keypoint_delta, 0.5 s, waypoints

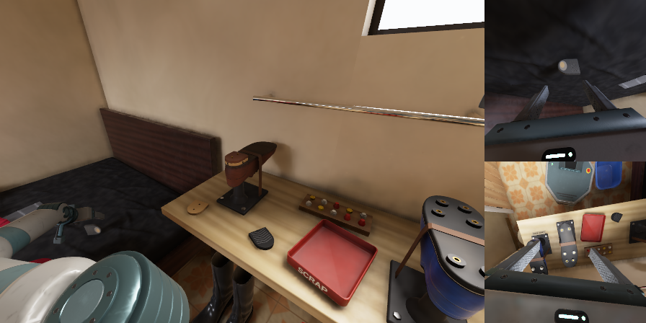R 362 39 209, 0 100 0, -59 0 81, 128. L -701 640 699, -22 71 67, -95 1 -31, 88. Base. Head 54 26. Camera 1210, 0 44 90, 100 0 0

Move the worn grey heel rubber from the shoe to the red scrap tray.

R500500500 L478582523498503496498504497 B500500500
